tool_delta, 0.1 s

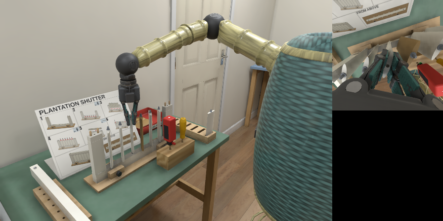R -146 403 864, 0 100 1, 97 0 23, 11. Base. Camera 623, 0 39 92, 100 0 0

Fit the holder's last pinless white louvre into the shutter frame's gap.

R500500507500500500489 B500500500
